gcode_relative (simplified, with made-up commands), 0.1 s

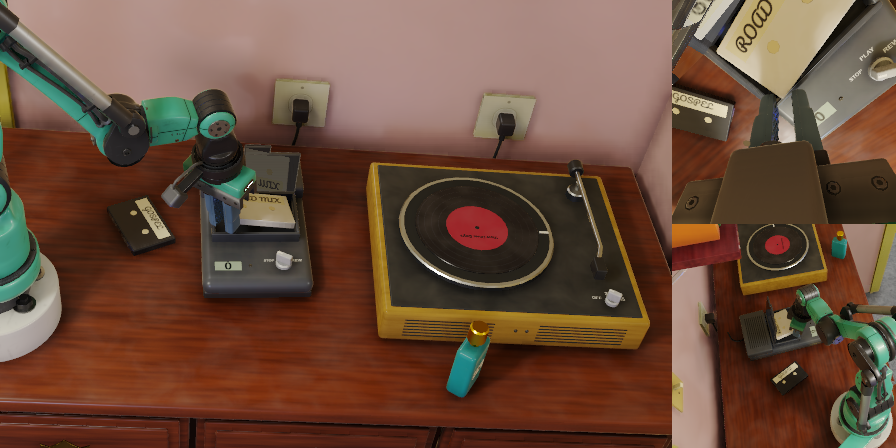R 267 -59 825, 16 7 -98, 39 -92 0, 12. Camera -224 -772 1658, 50 53 -69, 79 -60 11

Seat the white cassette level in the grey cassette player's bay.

G91 G1 X-0.6 Y-0.3 Z-1.4 A0.0 B0.0 C0.0 S11.8
